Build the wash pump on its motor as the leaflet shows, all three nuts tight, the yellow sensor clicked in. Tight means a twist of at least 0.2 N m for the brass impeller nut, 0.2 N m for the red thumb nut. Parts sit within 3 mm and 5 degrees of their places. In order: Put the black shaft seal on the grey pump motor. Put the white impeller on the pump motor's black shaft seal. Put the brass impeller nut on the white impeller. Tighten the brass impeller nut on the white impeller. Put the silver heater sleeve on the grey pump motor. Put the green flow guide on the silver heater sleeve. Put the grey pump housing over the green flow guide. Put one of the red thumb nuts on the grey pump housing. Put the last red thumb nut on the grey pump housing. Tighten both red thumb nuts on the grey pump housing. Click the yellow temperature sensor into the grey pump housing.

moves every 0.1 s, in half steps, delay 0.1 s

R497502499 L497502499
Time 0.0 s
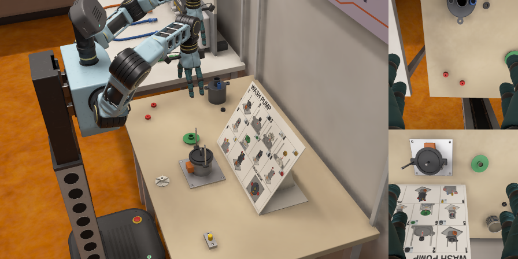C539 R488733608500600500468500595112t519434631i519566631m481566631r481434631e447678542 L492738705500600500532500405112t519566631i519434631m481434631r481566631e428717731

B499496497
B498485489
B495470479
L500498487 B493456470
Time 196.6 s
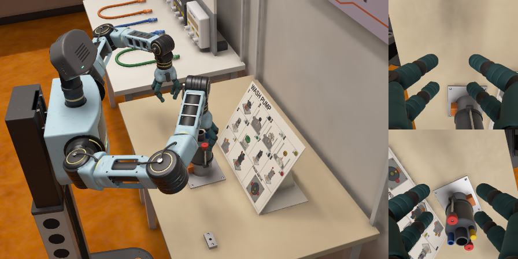C539 R495755551500600500401500513050t519467631i519533631m481533631r481467632e473719480 L463770644500600500595500531032t519524631i519476631m481475631r481525631e403729689

hold
hold
hold
hold
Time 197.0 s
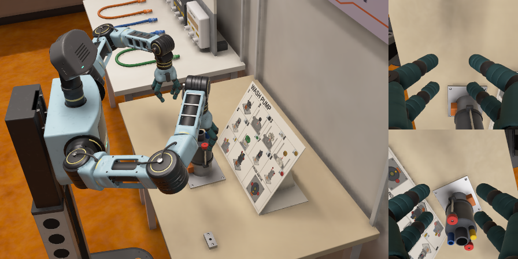C539 R495755551500600500401500513050t519467631i519533631m481533631r481467632e473719480 L463770644500600500595500531032t519524631i519476631m481475631r481525631e403729689

hold
hold
hold
hold
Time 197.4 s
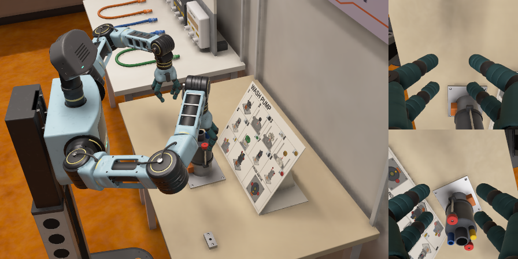C539 R495755551500600500401500513050t519467631i519533631m481533631r481467632e473719480 L463770644500600500595500531032t519524631i519476631m481475631r481525631e403729689

done
